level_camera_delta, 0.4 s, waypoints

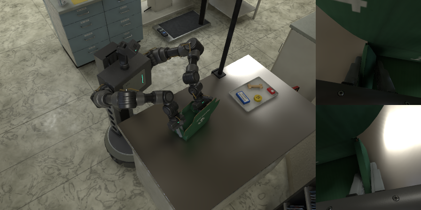R 139 1396 822, 35 86 -37, -74 1 -67, 10. L 303 1389 963, 36 85 -39, -74 0 -68, 29. Base. Camera 1423, -1 80 60, 100 1 0

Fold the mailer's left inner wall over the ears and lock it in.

R503509499498500500498 L508508506501501501490 B500500500
